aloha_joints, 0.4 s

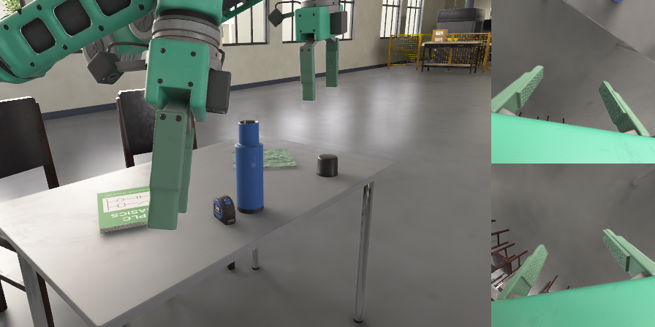R joints -1 -6 89 27 105 140 97, 515 -313 1052, 0 -34 -94, -39 86 -32, 104. L joints -12 25 73 13 118 143 121, 585 136 1109, 4 9 -100, 23 97 9, 104. Torso joints 349. Base. Camera 692 -605 1202, -31 90 -31, 95 32 -2
[-0.206, 0.444, 1.275, 0.229, 2.067, 2.489, 2.104, 1.00, -0.011, -0.109, 1.554, 0.471, 1.834, 2.437, 1.690, 1.00, 0.349, 0.000, 0.000, 0.000]

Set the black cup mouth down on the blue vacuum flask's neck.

[-0.095, 0.362, 1.237, 0.271, 2.155, 2.234, 1.899, 1.00, -0.257, -0.223, 1.537, 0.479, 1.735, 2.110, 1.696, 1.00, 0.352, 0.000, 0.000, 0.000]
